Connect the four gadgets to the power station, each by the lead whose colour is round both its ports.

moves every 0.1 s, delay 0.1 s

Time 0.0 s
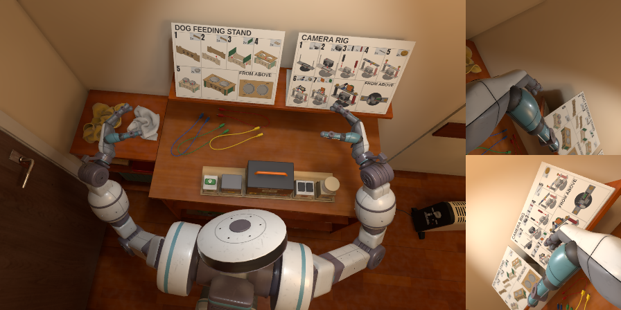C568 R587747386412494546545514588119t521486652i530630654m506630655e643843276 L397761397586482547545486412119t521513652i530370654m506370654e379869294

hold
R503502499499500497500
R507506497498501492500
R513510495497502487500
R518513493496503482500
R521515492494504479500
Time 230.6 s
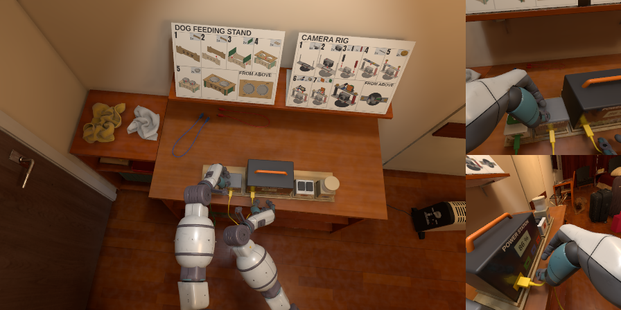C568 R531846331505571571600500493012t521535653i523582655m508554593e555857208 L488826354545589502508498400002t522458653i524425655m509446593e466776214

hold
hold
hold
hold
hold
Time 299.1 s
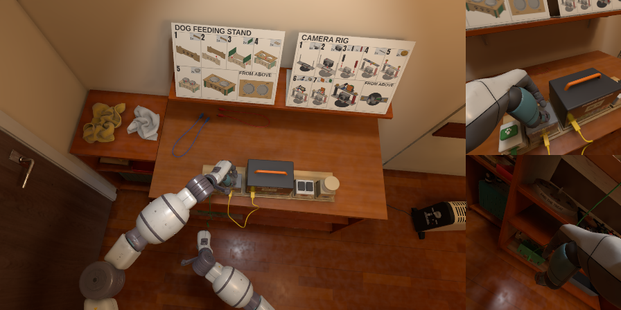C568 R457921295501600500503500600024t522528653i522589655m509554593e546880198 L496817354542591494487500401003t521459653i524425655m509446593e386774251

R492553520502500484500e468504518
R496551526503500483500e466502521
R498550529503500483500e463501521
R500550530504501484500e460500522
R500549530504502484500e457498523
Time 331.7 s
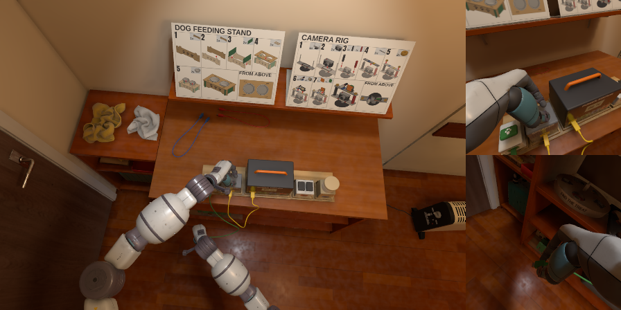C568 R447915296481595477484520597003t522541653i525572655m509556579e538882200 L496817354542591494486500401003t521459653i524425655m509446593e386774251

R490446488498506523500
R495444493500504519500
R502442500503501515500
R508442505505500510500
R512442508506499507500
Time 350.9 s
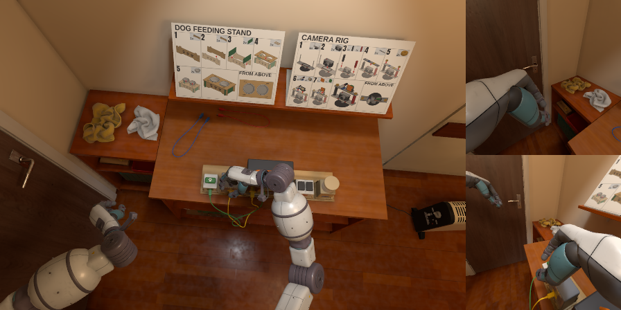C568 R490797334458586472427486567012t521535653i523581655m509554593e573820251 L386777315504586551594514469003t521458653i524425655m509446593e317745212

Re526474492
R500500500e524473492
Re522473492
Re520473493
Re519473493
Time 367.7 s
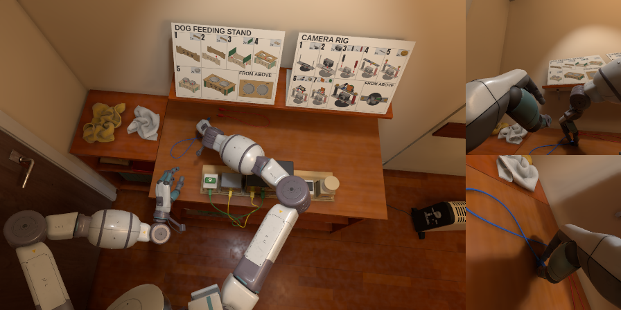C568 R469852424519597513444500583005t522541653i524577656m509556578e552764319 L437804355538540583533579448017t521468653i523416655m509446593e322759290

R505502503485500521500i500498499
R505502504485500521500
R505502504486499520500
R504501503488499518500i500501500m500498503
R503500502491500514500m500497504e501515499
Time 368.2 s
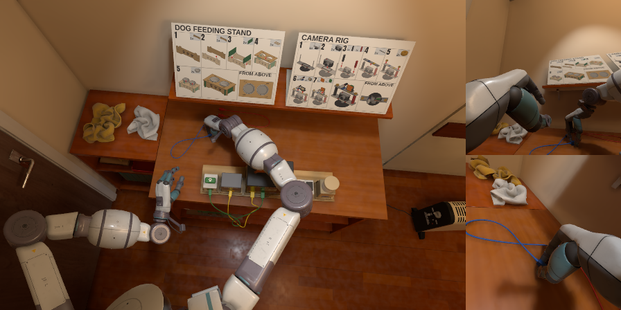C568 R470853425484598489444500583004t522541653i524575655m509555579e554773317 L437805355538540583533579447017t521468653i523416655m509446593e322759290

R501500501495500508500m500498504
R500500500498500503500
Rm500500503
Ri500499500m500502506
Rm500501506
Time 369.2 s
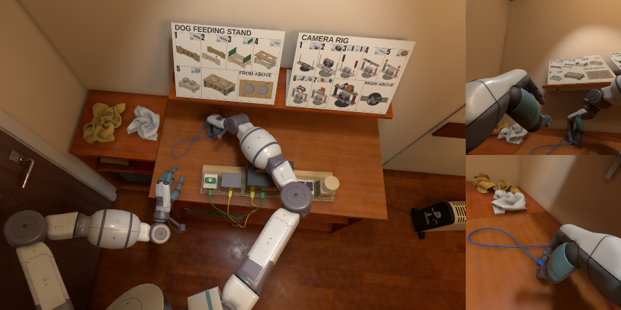C568 R470853425477596485445500583004t522541653i524575655m508554592e555775317 L437805355538540583533579447017t521468653i523416655m509446593e322759290

R504501499499511502500
R505501499499513502500
R504501499499512502500t499498500
R502501500500510501500e504489497
R501501500
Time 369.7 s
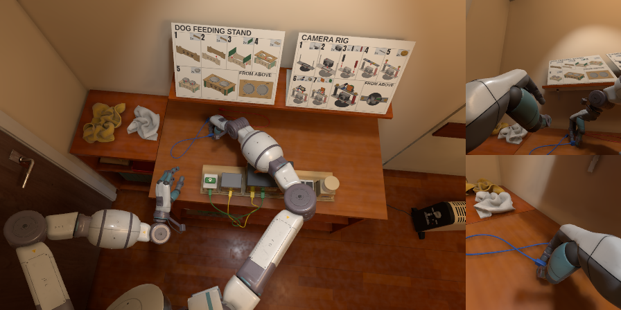C568 R472853425471595488463500593004t522541653i524576655m508554592e558771315 L437805355538540583533579447017t521468653i523416655m509446593e322759290

R501501500500502500500
Rt499498500
hold
Ri500498500
Rt499503501i500495500 L501500501
R500502500i501493500 L503501502
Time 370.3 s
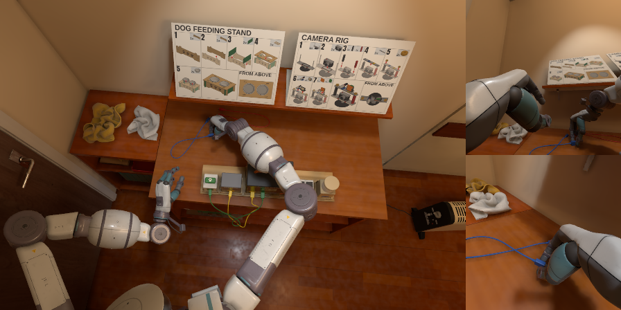C568 R472853425471595489465500594005t522540653i524576655m508554592e558770315 L437804355538540583533579447017t521468653i523416655m509446593e322759290

Rt500504500i501493499 L505502503
Rt500507499i501493499 L506503505
Rt500506498i501495498 L506503506
Rt501512496i502489496m500500497 L506503506e507501504
Rt501518494i502484494m501500496 L507503506e509500505
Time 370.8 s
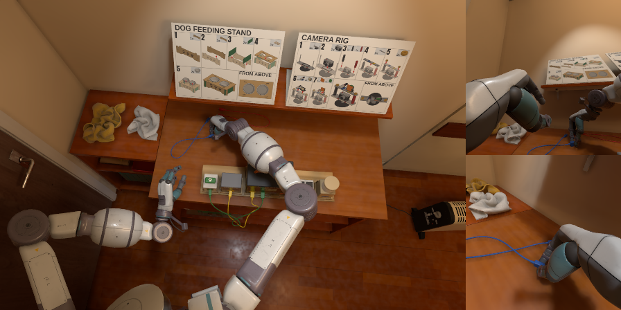C568 R472853424471595489465500594000t522542654i525569656m508554592e558770315 L440805357538540584533579448017t521468653i523416655m509446593e324761291

Rt501518494i502484494m501500496 L509502507e508502505
Ri503484494m500500496 L510503508
Rt502517495m500500496 L510503509e505512504
R500498500m500500496 L510504509e506517504
R500493500m500500496 L511504510e506519504
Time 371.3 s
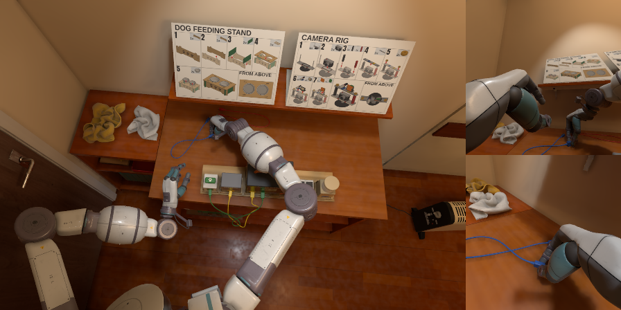C568 R472853424471595489465500594000t521543653i525569655m509554585e558770315 L445807361538540583533579447017t521468653i523416655m509446593e328765294

R499487496t503514496i502486495m500500496 L512503509e506518504
R498484490t503509498i501491497m500500496 L512504509e507518504
R497482478t503507498i501493497 L512503508e505519503
R495482466i501493498m500501498 L511503509501500499500e506519503
R494479458497499499500t502509497i501491497 L511503509e506516503
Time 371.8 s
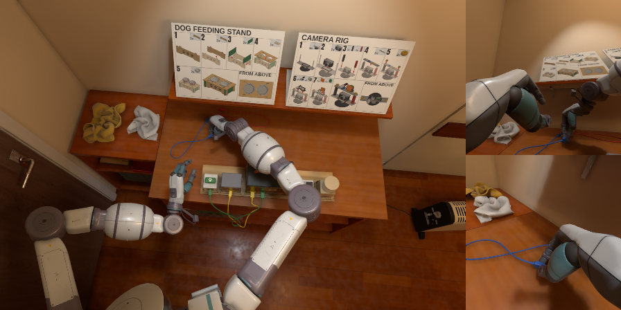C568 R471847420471595489465500594000t521543653i525569655m509555580e561767312 L450808365538540583532579447017t521468653i523416655m509446593e331772296

R494474457492498497500t502510497i501489496m500501499 L511504509e508510504
R496471463486496494500t503512497i502487496 L511503508e510504505
R498470472481494492500t503514496i502486495 L510503508
R498469480479492490500t503515496i502485495 L509503507
R498469483478492490500t503517495i503483494 L508503507
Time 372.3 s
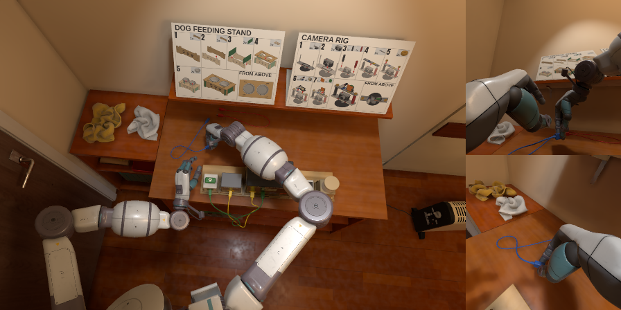C568 R469834401478594474461517591000t521543653i524569655m509556579e567761306 L456810369538540584533579448017t521468653i523416655m509446593e336777298

R498469483478492489500 L507503506
R499470483478492489500e467478522 L506502505
R499473486481493489500e468480520 L505501504
R498477489485494491500 L504501503
R499486492490496494500 L503502502
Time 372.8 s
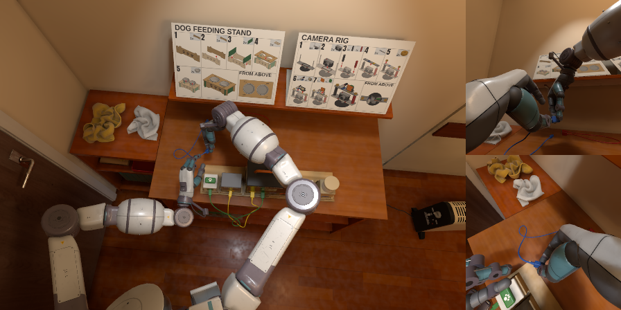C568 R470819391499581441457553573000t521544653i525569655m509556579e554752315 L459811372538539584533579448017t521468653i523416655m509446593e339779299

R500493497495498497500 L502501501
Rt504514496i502486495
Rt503509498i501491497
R499500500t503507498i501493497
Rt503508498
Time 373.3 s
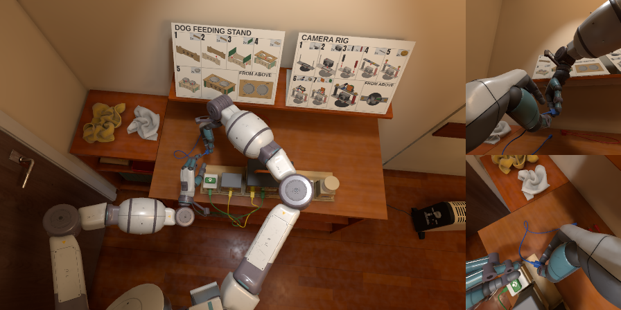C568 R470815389505575434458561567000t521543653i524569655m509556579e550750318 L460812373538540584533579448017t521468653i523416655m509446593e340780299

hold
Ri501492498
L499500500
R499500500
hold
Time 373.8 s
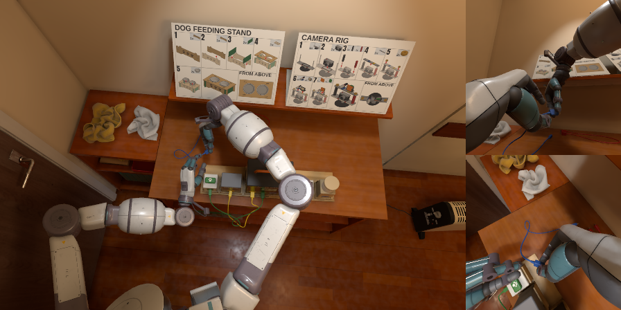C568 R470815389505575434458561567000t522543653i524570655m509556579e549750318 L460812373538540584533579448017t521468653i523416655m509446593e340780299

hold
hold
L504502508e507496503
L507504516499499500500
L509506522
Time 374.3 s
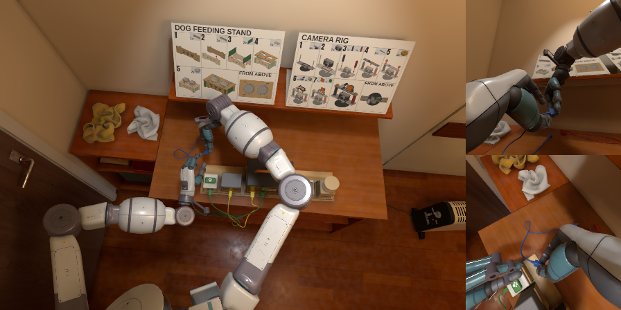C568 R469815389505575434458561567000t522543653i524570655m509556579e549750318 L460812375538539584533579448017t521468653i523416655m509446593e341779300

L508508521
L507507518500499500500e512505504
R500500500 L505506512e510502503
L503503507
hold
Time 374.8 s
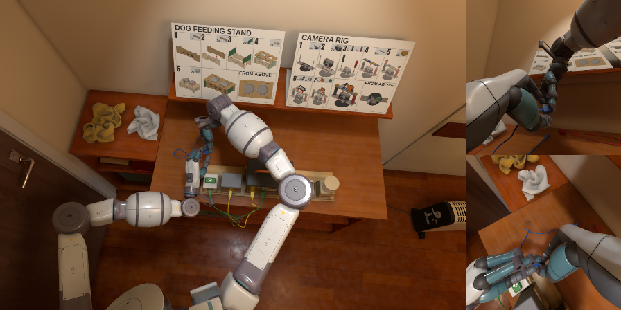C568 R469815389505575434458561567000t522543653i524570655m509556579e549750318 L464815384536540584534578448017t521468653i523416655m509446593e347781302

hold
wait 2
L500500501t500495500i500504500
L501501503t500493500i501505500
Li501506500
Lt500495500i501506500
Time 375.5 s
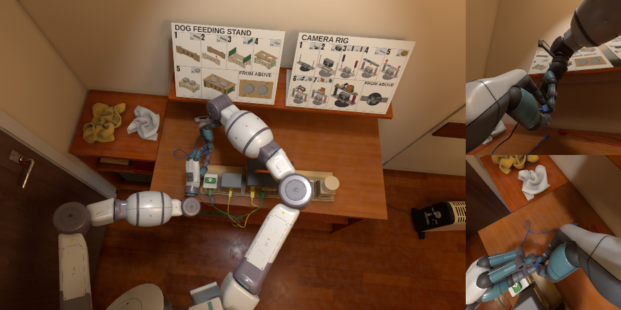C568 R469815389505575434458561567000t522543653i524570655m509556579e549750318 L464815384536540584534578448012t521465654i523419655m509446593e348781302

Lt500495500i500505500
Lt500495500i500505500
Rt501508498 Lt500499499i500502499
Lt501490497i502511497m500500498
Lt502481493i504520493m500501496
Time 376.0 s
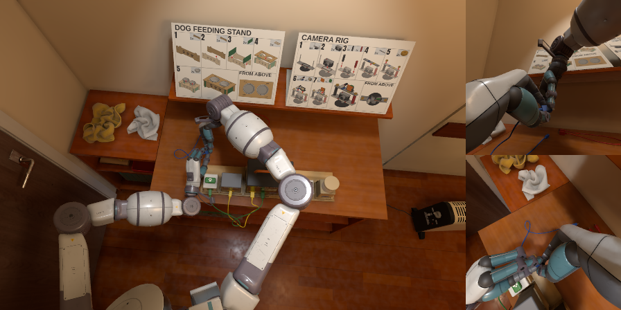C568 R470815389505575434458561567000t522543653i524570655m509556579e549750318 L464815385536540584534578448004t521460654i524424655m509446593e348782302

Lt503475491i505525490
L500500500m500500496
Li503525490m500500496
Lm500500496
Lm500500496
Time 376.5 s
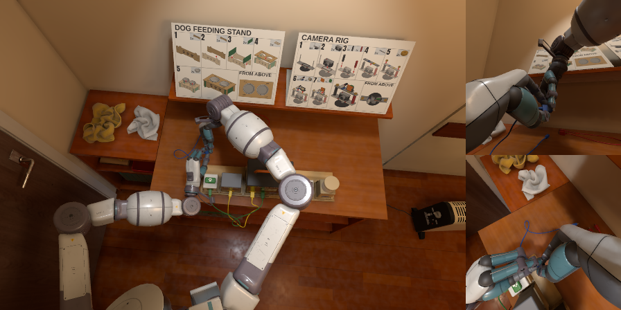C568 R470815389505575434458561567000t522542654i524569655m509556579e549750318 L464815385536540584534578448001t522457653i528426655m509446587e348782302

Rt501505499i501496499
Rt500501500i500500501 Lm500500496
Rt500499500i500501500
Ri500501499 Lt505476492m500499497
Rt500499500
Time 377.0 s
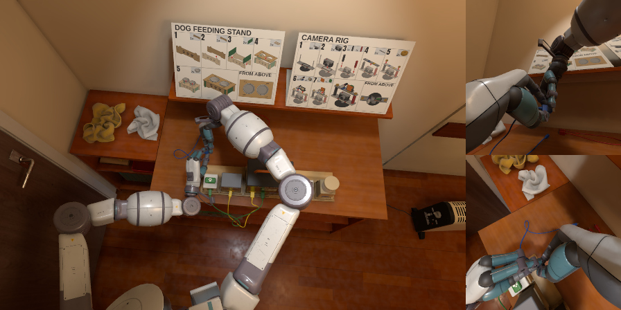C568 R470815389505575434458561567002t521541654i524571657m509556579e549750318 L464816385536540584534578448001t520457652i528426655m509446581e348782302

Ri500502499
Rt500496499i499507499m500500501 Lt507477492m500499499
Rt501493499i499510500m500500502
Rt500491499i498511500m500499508
Rt500491500i498511500m500499505
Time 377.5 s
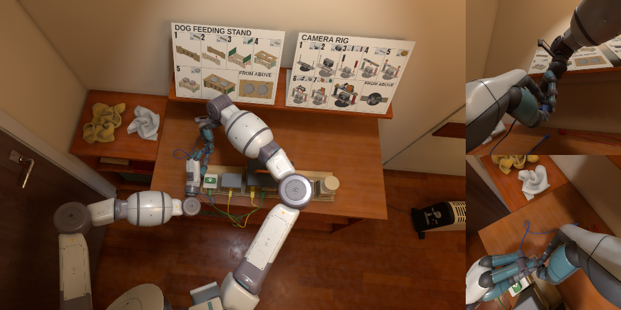C568 R469815389505575434458561567009t521536653i524576655m509556580e549750318 L464816385536540584534578448002t521457653i528426655m509444579e348782302

Rt500493500i499509500m500499509
Rt500497500 Lt507476491
Rm500500506
hold
hold
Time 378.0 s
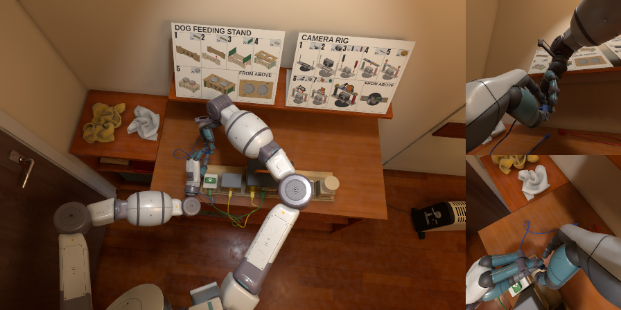C568 R469815389505575434458561567024t521527653i522589655m509554591e549750318 L464816385536540584534578448002t521457653i528426655m509444579e348782302

Lt508476491
R500498502m500500501
R501494506
R502489511
R503486515
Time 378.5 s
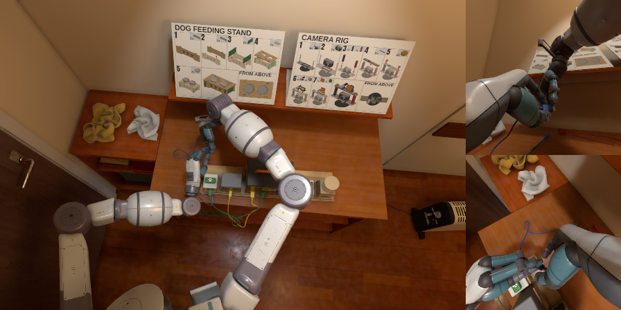C568 R470814390505575434458561567024t521527653i522589655m509554593e549750319 L464815385536540584534578448002t523457653i528426655m509444579e348782302

R503483518
R504481520
R503484516
hold
R501499502 L500499500
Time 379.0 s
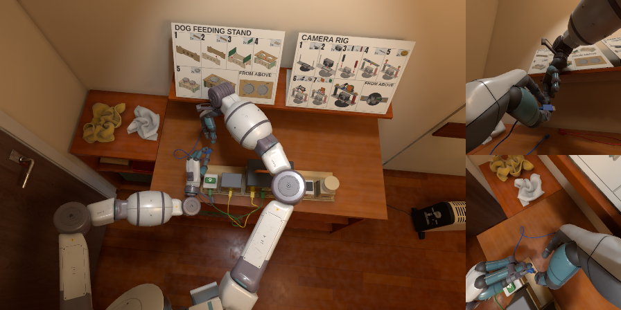C568 R471806398505575434458561567024t521527653i522589655m509554593e543748322 L464816385536540584534578448002t523457653i528426655m509444579e348782302

R500500500 L500497500
L500494500t507476491
L500490500
L500485500e497490500
Re499497500 L500481500e497487500
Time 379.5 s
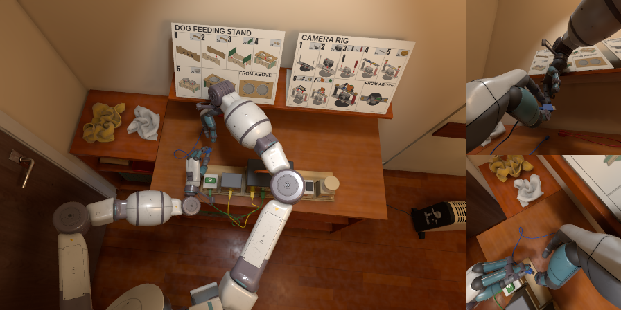C568 R471806399505575434458561567024t521527653i522589655m509554593e542748322 L464813385536540584534578448002t525458653i528426655m509444579e347781302

L500476500e497483500
L500472500e498481500
L500467500499501500500e496479499
L499462502498501499500e492477497
R501498500502497499500 L496457505496502498500e488475495
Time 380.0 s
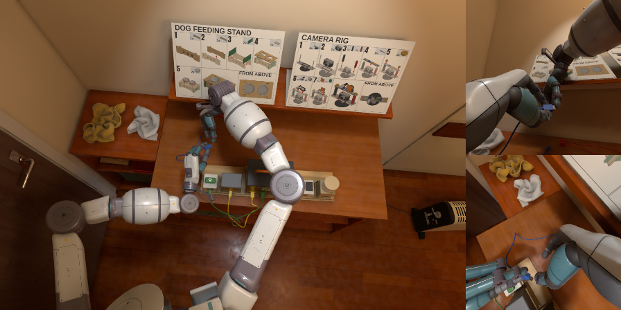C568 R471806399505575434458561567024t521527653i522589655m509554593e542747322 L464801385537540584534578447002t526458653i528426655m509444579e346772302

R502494498506493498500 L493453508494504496500e483471492
R502490496511487497500 L490451511490506495500e479467489
R503486495515482496500 L487446515487508493500e474463485
R505484494518479495500 L486444517484509493500e474462483
R507483494520479496500 L484443519483510493500
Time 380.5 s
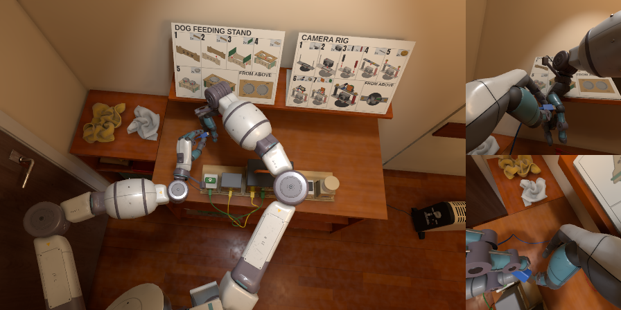C568 R473803398518583447449554567024t521527653i522589655m509554593e545744320 L461778389546548574535567435002t526458653i528426655m509444579e337757297

R507483494521479497500 L485444520482510493500e482456481
R508485493521480497500e528506481 L485445520482510493500e489450481
R508485493521481497500e530511481 L486445520482510494500e498447481
R508485493521482498500e531514479 L487448519483509495500e502460486
R508485493521483499500e532519478 L487451518484508496500e506475493
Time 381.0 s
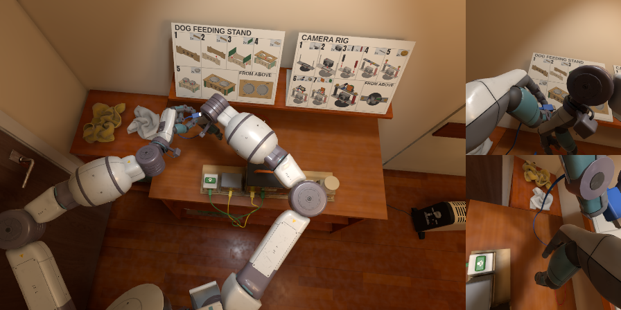C568 R478794397537593494427533560024t521527653i522589655m509554593e561745308 L454748399565562545527537411002t526458653i528426655m509444579e331731287

R508487493521483500500e532520476 L488457517486508497500
R501496494521484501500 L490462516487507498500
R488510493520486501500 L492466513489506498500
R475525492516489501500 L494471511490505498500
R465535494511492502500 L493476510492504499500
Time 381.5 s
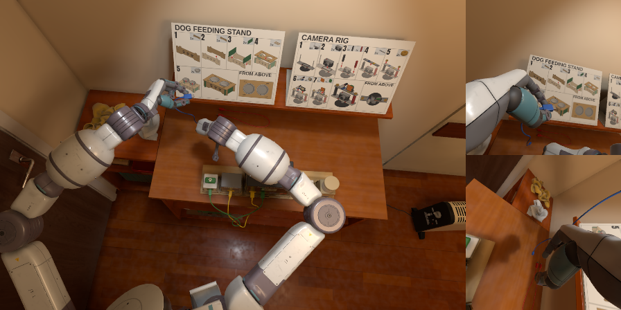C568 R478791395534588534413515548024t521527653i522589655m509554593e572753299 L450729404571566523517516403002t526458653i528426655m509444579e336726288

R460539496507495502500 L494481509493504499500
R459541495506496501500e487507515 L495484507495503499500
R459541494506496501500e484505517 L497489505496502500500
R460540494506496502500 L498492502498501500500
R460539495506496502500 L500494501
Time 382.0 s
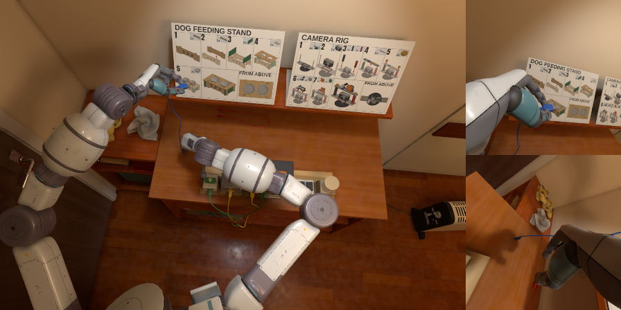C568 R458810393528582550409507540024t521527653i522589655m509554593e568758305 L447720408573567511511504401002t526458653i528426655m509444579e343727291

R461540495506496502500
R464537496506497502500 L500500501500500500500
R471530497505497501500
R481520498504498501500
R491509498
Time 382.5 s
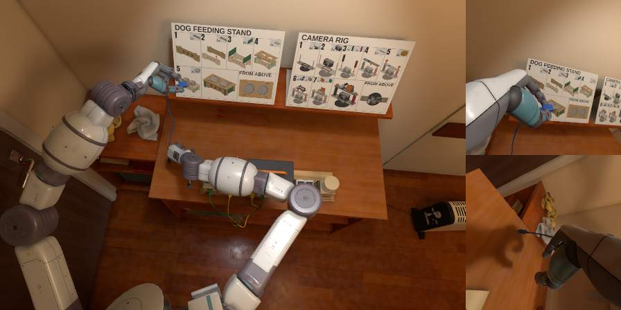C568 R440828392523577559407501536024t521527653i522589655m509554593e558765314 L447718408573567510511503401002t526458653i528426655m509444579e344727292

R498502499e498497501
Re499494500
hold
hold
hold
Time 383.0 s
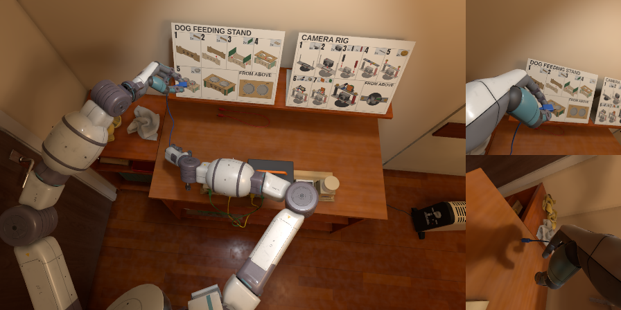C568 R437830391522576560406500535024t521527653i522589655m509554593e557765315 L447718408573567510511503401002t526458653i528426655m509444579e344727292

hold
hold
hold
hold
hold
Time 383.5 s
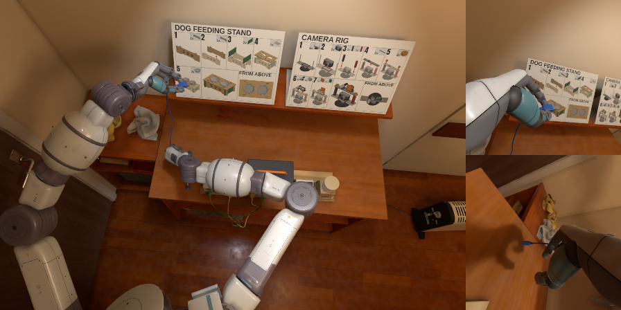C568 R438830391522577560406500535024t521527653i522589655m509554593e557765315 L447718408573567510511503401002t526458653i528426655m509444579e344727292

hold
hold
hold
hold
Li501526489
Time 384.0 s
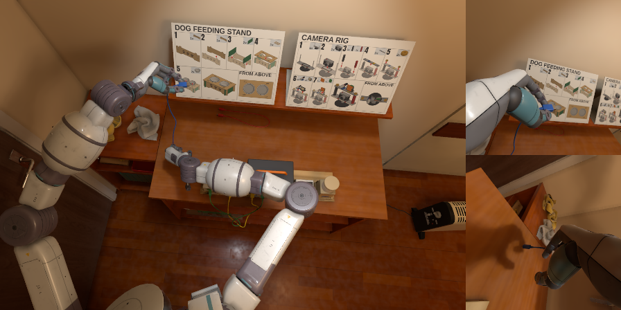C568 R438830391522577560406500535024t521527653i522589655m509554593e557765315 L447718408573567510511503401002t526458653i528426655m509444579e344727292

hold
hold
hold
hold
hold
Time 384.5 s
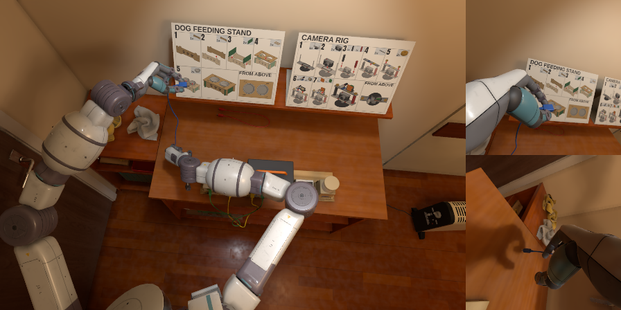C568 R438830391522577560406500535024t521527653i522589655m509554593e557765315 L447718408573567510511503401002t526458653i530426655m509444579e344727292

hold
hold
hold
hold
hold
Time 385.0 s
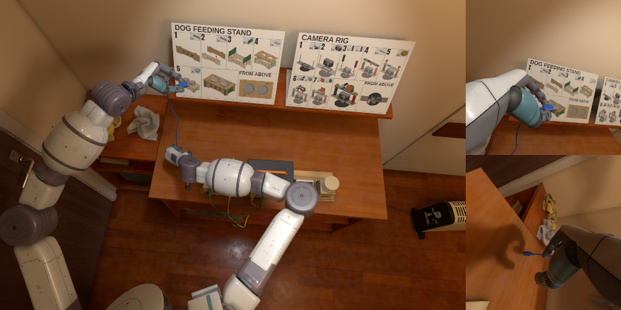C568 R438830391522577560406500535024t521527653i522589655m509554593e557765315 L447718408573567510511503401002t526458653i530426655m509444579e344727292

hold
hold
hold
hold
hold
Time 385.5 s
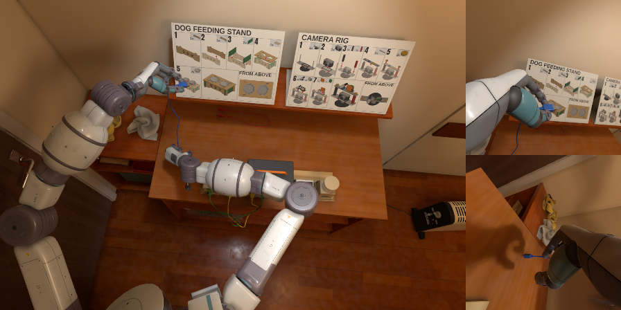C568 R437830391522577560406500535024t521527653i522589655m509554593e557765315 L447718408573567510511503401002t526458653i530426655m509444579e344727292

hold
hold
hold
Lt506476491
hold
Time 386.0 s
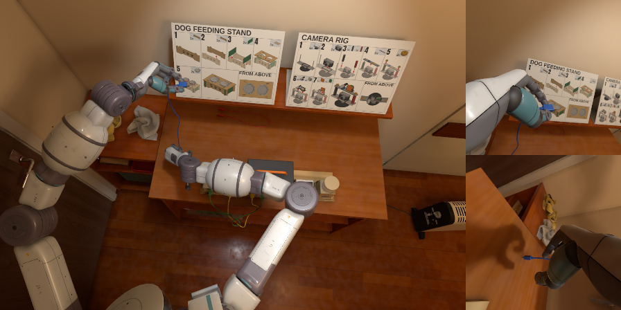C568 R437830391522577560406500535024t521527653i522589655m509554593e557765315 L447718408573567510511503401002t526458653i530426655m509444579e344727292

hold
hold
hold
hold
hold
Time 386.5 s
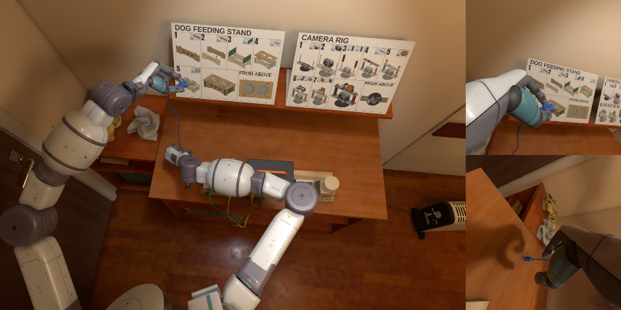C568 R437830391522577560406500535024t521527653i522589655m509554593e557765315 L447718408573567510511503401002t527458653i530426655m509444579e344727292

hold
hold
hold
hold
hold
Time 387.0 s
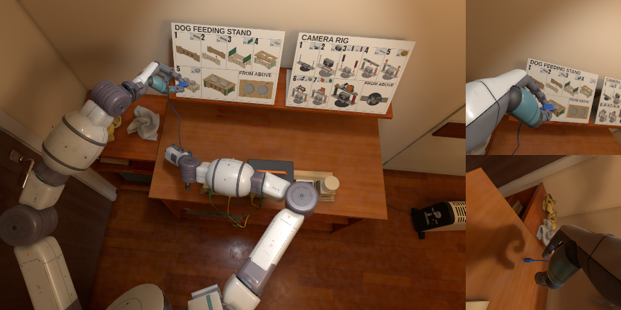C568 R437830391522577560406500535024t521527653i522589655m509554593e557765315 L447718408573567510511503401002t527458653i530426655m509444579e344727292

hold
hold
hold
hold
hold
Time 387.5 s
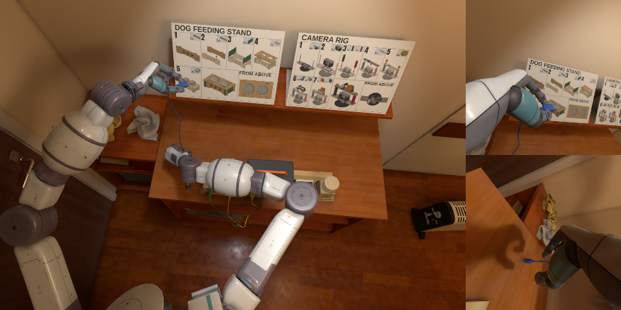C568 R437830391522577560406500535024t521527653i522589655m509554593e557765315 L447718408573567510511503401002t527458653i530426655m509444579e344727292

hold
hold
hold
hold
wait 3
R497504503500504500500
